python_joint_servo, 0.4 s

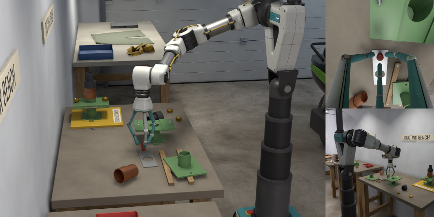R joints 70 10 -93 72 74 -75 -88, 630 44 858, 1 6 -100, -88 47 2, 37, tips 0 -25 200, 21 12 199, -21 12 200. Torso joints 477. Camera 921 1996 1707, -18 -93 -33, -98 19 0
arm.servo_j([1.224, 0.178, -1.618, 1.249, 1.287, -1.302, -1.540])
arm.gripper.move(0.037)
arm.move_thumb(0.000, -0.025, 0.200)
arm.move_index(0.021, 0.012, 0.199)
arm.move_middle(-0.021, 0.012, 0.200)
torso.move(0.477)

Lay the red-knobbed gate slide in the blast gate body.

arm.servo_j([1.202, 0.149, -1.629, 1.187, 1.283, -1.287, -1.568])
arm.move_middle(-0.021, 0.012, 0.199)
